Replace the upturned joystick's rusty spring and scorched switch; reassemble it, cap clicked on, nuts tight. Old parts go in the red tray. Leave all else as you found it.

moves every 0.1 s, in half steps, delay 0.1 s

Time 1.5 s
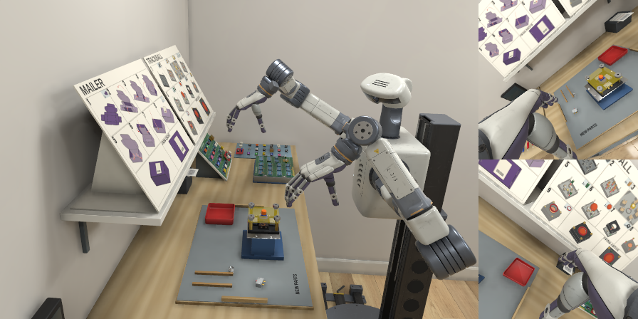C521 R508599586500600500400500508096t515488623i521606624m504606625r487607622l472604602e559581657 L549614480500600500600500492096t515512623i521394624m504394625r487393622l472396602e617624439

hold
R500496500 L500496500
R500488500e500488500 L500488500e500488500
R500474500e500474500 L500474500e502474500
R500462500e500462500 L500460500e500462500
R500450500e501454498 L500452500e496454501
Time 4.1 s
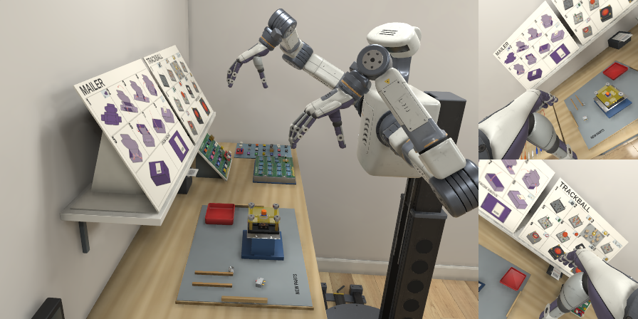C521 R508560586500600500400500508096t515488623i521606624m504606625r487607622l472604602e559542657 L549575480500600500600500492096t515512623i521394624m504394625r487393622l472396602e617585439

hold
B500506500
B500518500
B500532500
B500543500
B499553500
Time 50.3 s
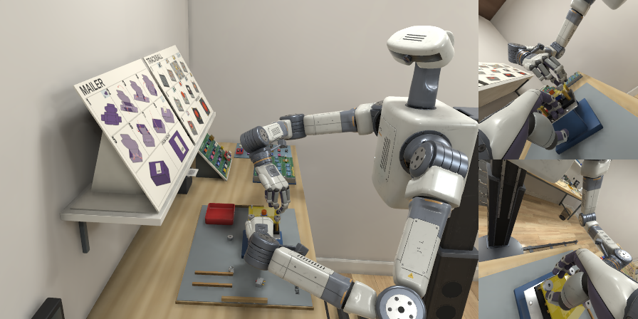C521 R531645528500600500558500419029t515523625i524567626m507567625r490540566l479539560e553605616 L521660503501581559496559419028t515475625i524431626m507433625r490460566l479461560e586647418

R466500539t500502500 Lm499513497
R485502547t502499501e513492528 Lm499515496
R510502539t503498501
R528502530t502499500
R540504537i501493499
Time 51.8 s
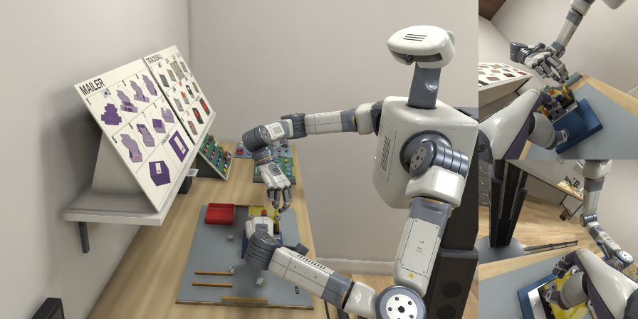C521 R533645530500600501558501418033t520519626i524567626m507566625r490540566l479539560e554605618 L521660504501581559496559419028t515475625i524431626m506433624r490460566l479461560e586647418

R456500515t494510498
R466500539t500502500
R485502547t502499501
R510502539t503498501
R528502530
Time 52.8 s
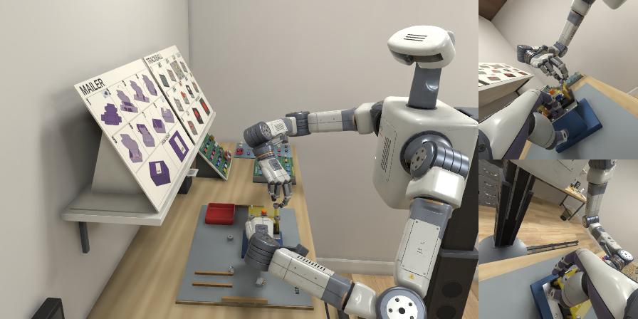C521 R535645540499600500558500419025t515527625i524564625m507569626r490540566l479539560e559605626 L522660503501581559496559419028t515475625i524431626m506433625r490460566l479461560e587647418

R502502450m500499500
R484500461
R473502474m500502501 Lm499514496
R469502473t496503499
R468502469t491504499m500501500
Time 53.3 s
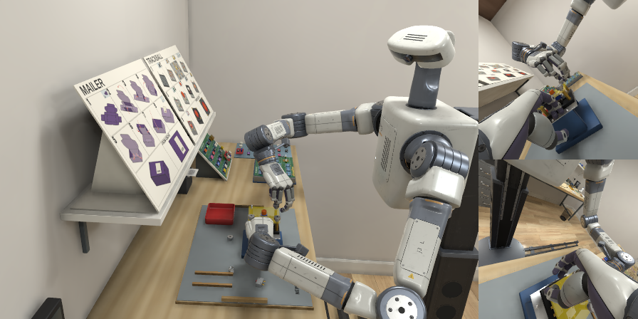C521 R535645531500600501558501419029t523522625i524566625m507566625r490540566l479539560e555605620 L521660503501581559496559419028t515475625i524431626m506433624r490460566l479461560e586647418

R481500498t489509498
R496500534t494512498 Lm499512498
R500500541t498507498
hold
Rt502499500
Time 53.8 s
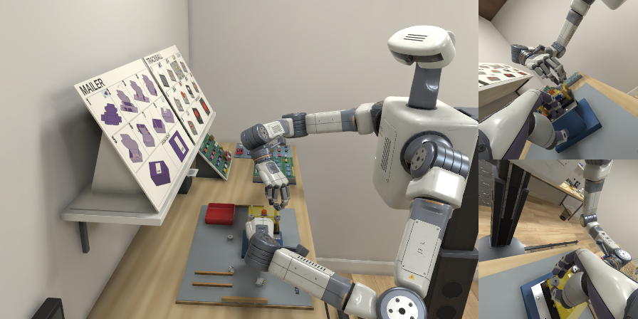C521 R532645534500600500558500419022t511530624i524566625m507567625r490540566l479539560e555605621 L522660503501581559496559419029t515475625i524431626m505431625r490460566l479461560e587647417

Rt503496501 Lm500513497
hold
hold
R497502503 Lm501514497
Lm501513497
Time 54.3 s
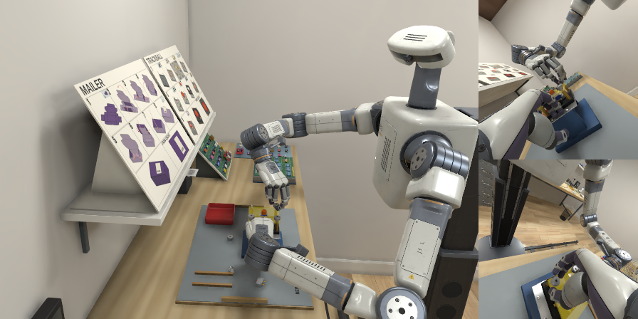C521 R532645534500600500558500419024t514528624i524566625m507567625r490540566l479539560e555605621 L522660503501581559496559419029t515475625i524431626m506432625r490460566l479461560e587647417

R496502501
hold
Lm499514496
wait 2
R474502486
R455502478
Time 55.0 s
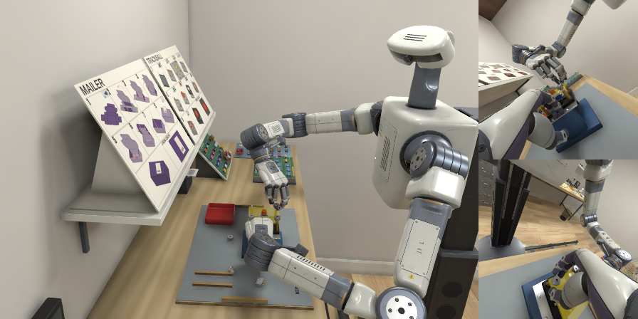C521 R532645535500600500558500419024t514528624i524566625m507567625r490540566l479539560e556605621 L521660503501581559496559419029t515475625i524431626m507432625r490460566l479461560e587647418

R462502495 Lm499513497
R483502525
R511500536e516494531
R529502534e522494538
R541504541
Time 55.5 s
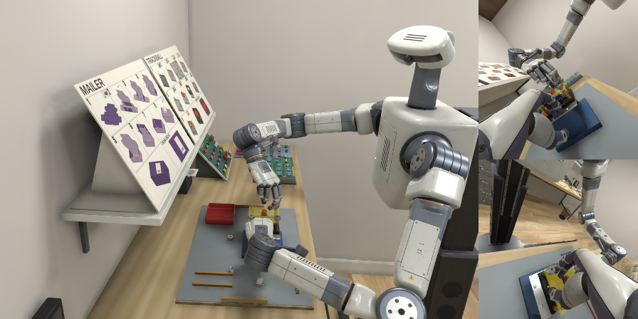C521 R526645535499600499558500418027t514528624i522573626m507567625r490540566l479539560e555604620 L521660503501581559496559419030t515475625i524431626m507430626r490460566l479461560e587647417

R537504542i501487499
R535506518i499489498m501492498 Lm499517495
R528504481i500498500m500487497 Li499501500
R518502454i500502500m500493498
R504502450m500499500
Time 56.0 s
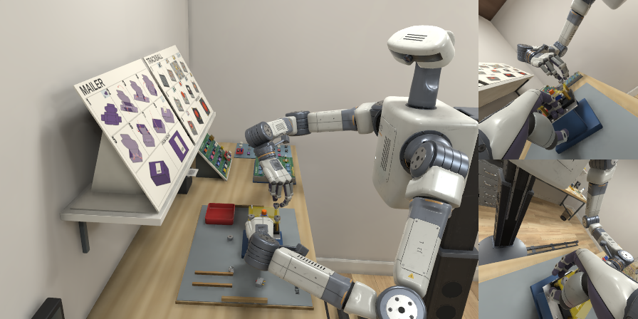C521 R536645539499600500558500419023t514527624i524564625m506567625r490540566l479539560e559605626 L521660504501581559496559419028t515475625i524432626m506433624r490460566l479461560e587647418

R484502461m500502500
R473502474 Li501500500m499514496
R466500471m500501500
R463500468t492503500
R457500486t489508499 Lm500512498
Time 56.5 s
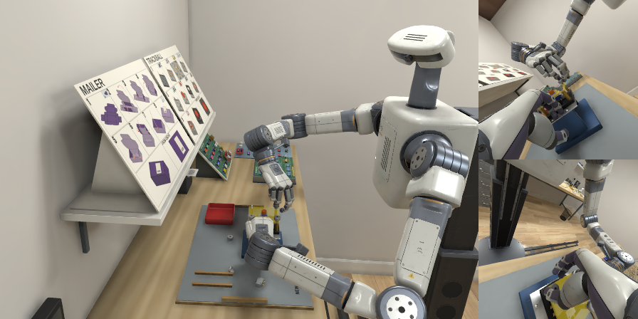C521 R534645531500600501558501419031t523520625i524566625m506567625r490540566l479539560e554605618 L522660504501581559496559419028t515475625i524432626m505433624r490460566l479461560e587647418

R456502515t493511498e496490499
R466502539t499503499
R484502545t502499500
R510502539
R529502532t502499501
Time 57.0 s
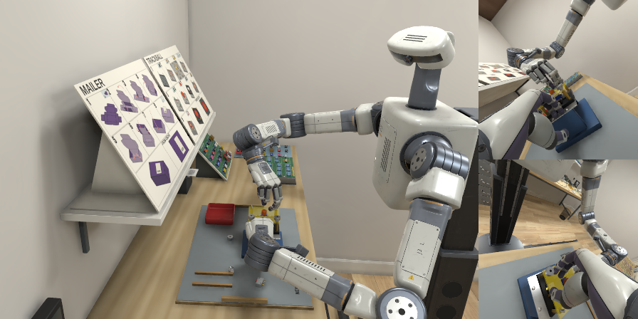C521 R526645533500600500558500419023t512529624i524567625m506567625r490540566l479539560e554604618 L521660503501581559496559419029t515475625i524432626m506431625r490460566l479461560e587647417

R539504540i501491499
R533502541i500487498 Li499500499
R533506519i499490499
R528504481i500499500m500487498 Lm500516495
R518502454i500502501m500493499
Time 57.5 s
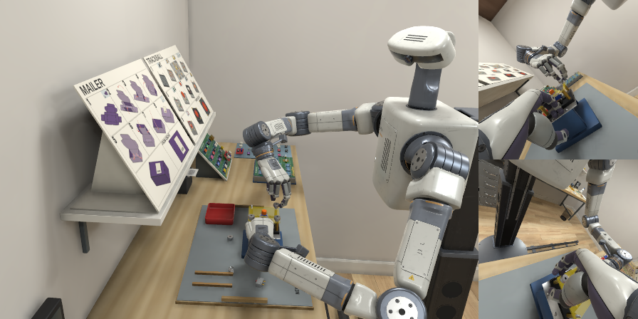C521 R535645541499600500558500419025t515527625i524564625m507571626r490540566l479539560e559605627 L522660503501581559496559419029t515475625i523432625m506432625r490460566l479461560e587647417

R504502450i500503500m500499500e478496470 Li500500501
R485502463
R471502474m500502500
R466502471
R465500467t492503499 Lm500514497
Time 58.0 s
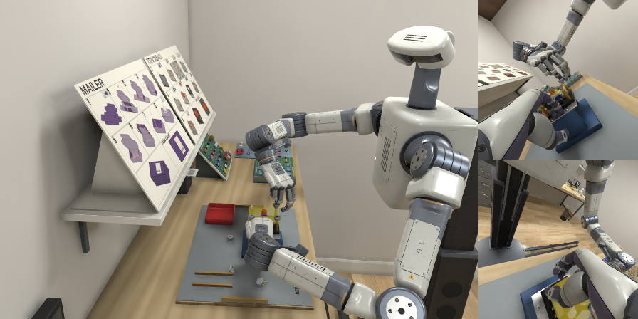C521 R535645532500600501558500419027t522524625i523566625m506566625r490540566l479539560e555605620 L521660503501581559496559419028t515475625i523431626m506432624r490460566l479461560e586647418

R459500485t489508498 Lm500512498
R456500515t493511497 Lm499512498
R466502539t499503499
R485502547t502499500
R510502539t503498501 Lm499515496
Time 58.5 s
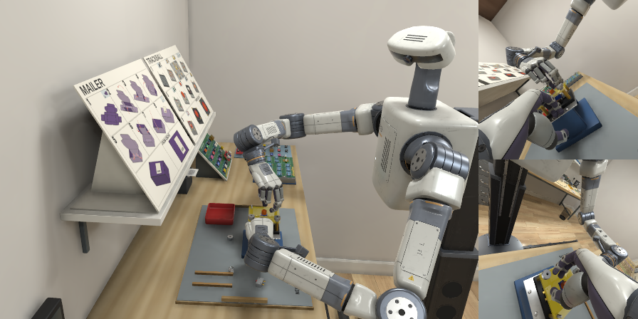C521 R526645532500600500558500419023t512529623i523566625m506567625r490540566l479539560e553604617 L521660503501581559496559419029t515475625i523431626m506430626r490460566l479461560e587647417

R529502532
R541504539i502492499
R535502541i501488498 Lm499517496
R533506517i500491498m501491498e513496519 Li501501499m500517495
R526504479i500499500m500489497e497496497
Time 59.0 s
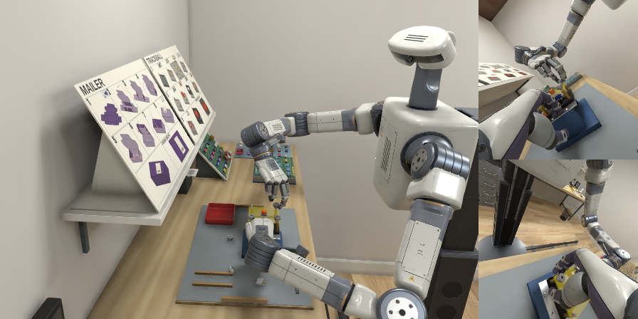C521 R533644540499600500558500419029t515527624i524567625m507576627r490540566l479539560e559605626 L522660503501581559496559419029t515475625i523431626m506430626r490460566l479461560e587647417

R517502453i500502501
R504502448m499500500
R485502463m500501501
R471502474
R467500473
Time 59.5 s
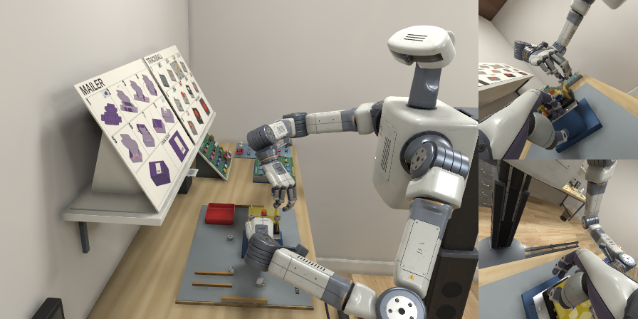C521 R537645532500600501558501419025t518526625i524566626m506566625r490540566l479539560e556605621 L521660503501581559496559419028t515475625i524432625m506431625r490460566l479461560e587647418

R468500469t492503499m500501500
R483500498t492509499
R499502537t497508499 Lm499513498
R502502543t500503500
R499502521t502501500 Lm499516496
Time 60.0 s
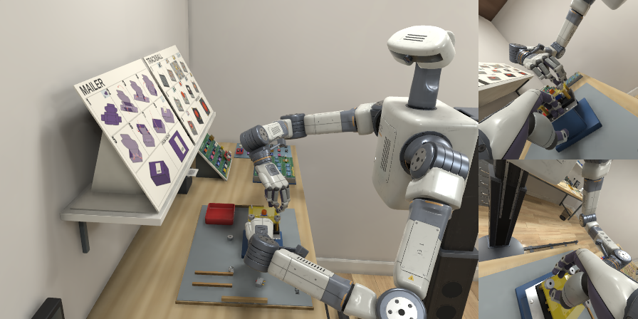C521 R532645530500600500558501419025t513527624i524566626m507567625r490540566l479539560e555605619 L521660503501581559496559419029t515475625i524432625m507430626r490460566l479461560e587647417

Rt503499500
hold
hold
Rt500499500 Lm500514496
Rt500505500i500494500m500495500
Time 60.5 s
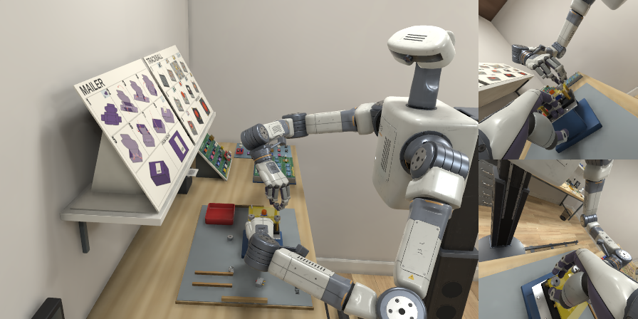C521 R532645534500600500558500419024t515527624i524566626m507567625r490540566l479539560e556605621 L521660503501581559496559419029t515475625i524432625m506431626r490460566l479461560e587647417

hold
Rt500505500i500494500m500495500
Rt500504500i500494500m500495500
Rt500501499i499498499m500499499
Rt500505498i499497498m500498498r500500499l500500499
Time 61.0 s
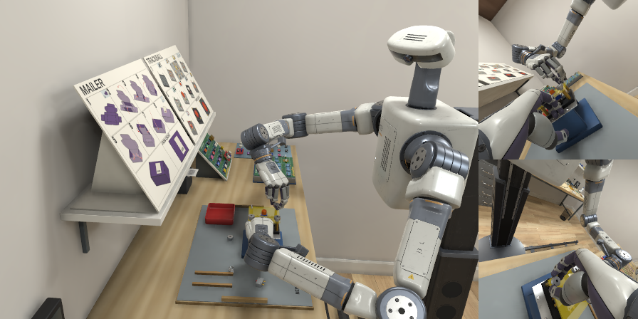C521 R532645534500600500558500419015t515532625i524560626m507562626r490540566l479539560e556605621 L521660503501581559496559419029t515475625i524432625m507431625r490460566l479461560e587647418

R496502501t501510497i499496498m499496498r500500497l500500497
Rt501511497i499494498m499495498l501500497
Rr500500497
R498498499m500495498r500500497l501501498
Rl500500498
R496496499r499500497l500500498
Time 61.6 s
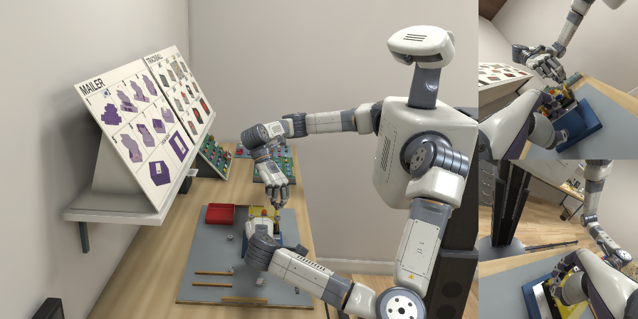C521 R532645534500600500558500419012t515533624i524560625m506562625r491540562l479540556e556605621 L521660503501581559496559419029t515475625i524432625m507432625r490460566l479461560e587647418

R496494499l500500498 Lm499513496
Rr500501497l500501498
hold
Rr500501498l500501498
hold
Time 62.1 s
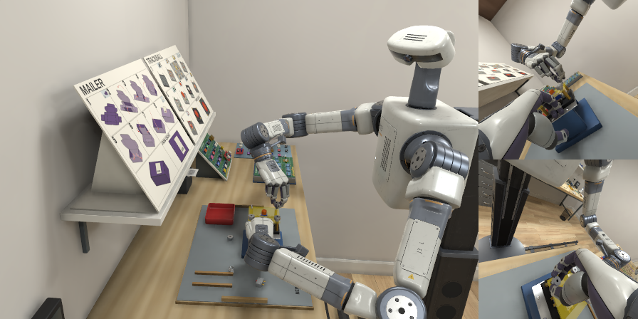C521 R532644534500600500558500419012t515533624i524559625m506562625r490541557l479541552e556605621 L521660503501581559496559419029t515475625i524432625m506431625r490460566l479461560e587647418

hold
Rt500510497r500502499l500501499
hold
R497500497
hold
Lm500514497
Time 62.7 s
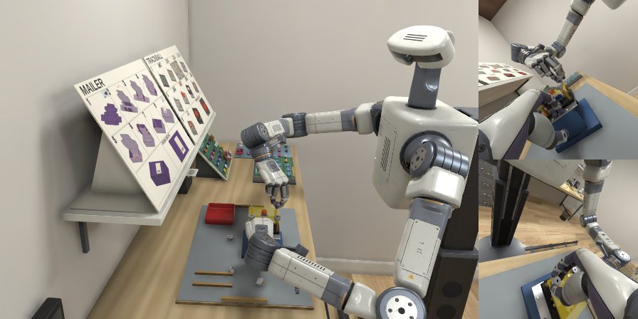C521 R532644534500600500558500419012t514533624i524559625m506562625r490543556l478542551e555605621 L521660503501581559496559419029t515475625i524432625m506431625r490460566l479461560e587647418

R498502499
hold
hold
R498490499 L501500494
R497478503e497482505 L500478490
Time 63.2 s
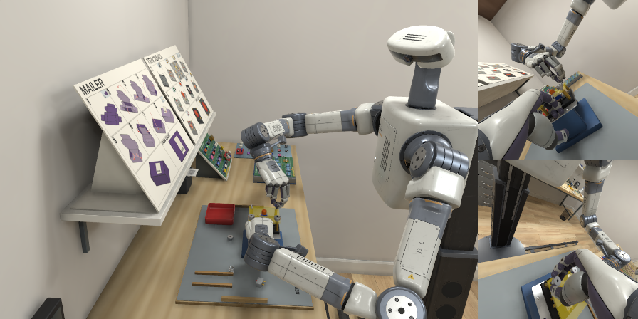C521 R533643534500600500558500419012t514533624i524559625m506562625r490543556l478542551e555605621 L521660503501581559496559419029t515475625i524432625m507431625r490460566l479461560e587647418

R497468528500508500500 L498460490m499512497
R501472555500516498500 L499450494m500496501
R504504582500518500500t501506498i499497499m500496499r499500500 L502454501m500489503
R504542592500518500500 L503458505m500489503
R500576584500518500500 L504460507
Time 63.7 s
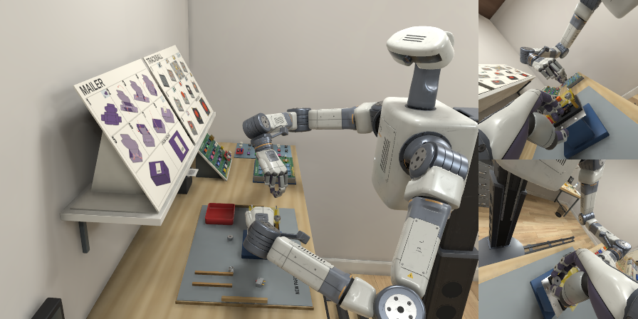C521 R532640547500600500550500413013t514533624i524559625m506562625r490543556l478542551e561602630 L521650501502582557497557418026t515475625i524432625m506436624r490460566l479461560e584644415

R498592568500518500500e559524547 L506464507500502500500e486484493
R500600549500518500500 L507464511492518500500m500499500
R502598534502518500500 L508466517484536502500
R501590520502518500500t502509498i499496499 L510470522480546503500
R499576511500516500500i499495499m500495498 L513476526477550506500
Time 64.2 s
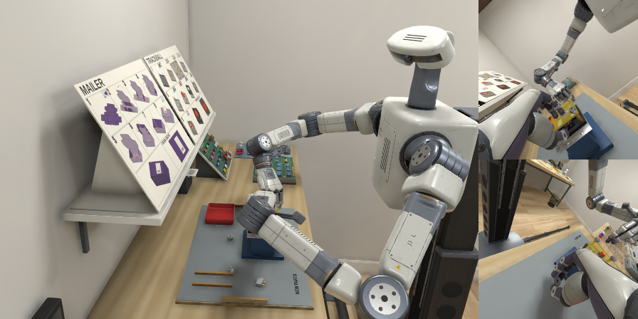C521 R533662560500600500536500407013t514533624i524559625m506562625r490543556l478542551e575609641 L523641504508585551486552416028t515475625i524432625m506432625r490460566l479461560e575639416

R499552502498510500500t502510498 L515482527477552508500
R502534500t501510497 L517486527478554512500
R502516500 L516492525481554513500
R500506500 L516496525481552515500
L516502525482552517500e446450540
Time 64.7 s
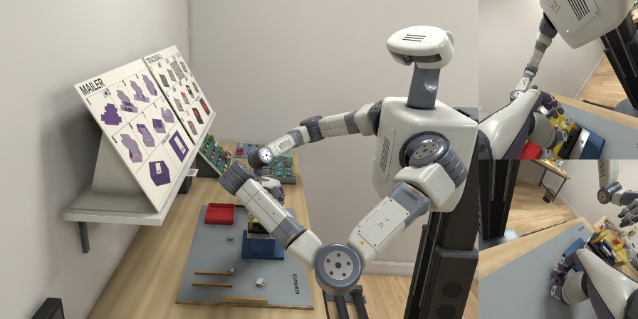C521 R533675562500600500529500404012t515534624i524559626m506562625r490543556l478542551e578614641 L528637510519595524439531427028t515475625i524432625m506432625r490460566l479461560e555630430

L515504521484552518500e446428524
L512508516486552520500e451420518
L512510514488552519500e456422523
L509510510489552521500e462424522
L508510506491548521500e470430520
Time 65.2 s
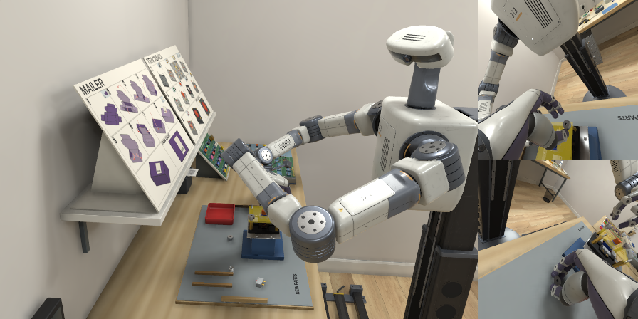C521 R532675562500600500529500404012t515534624i524559626m506562625r490543556l478542551e578614641 L531639514508600503408509461028t515475625i524432625m506432625r490460566l479461560e542613438

L505506503495530514500e484456510
hold
hold
hold
hold
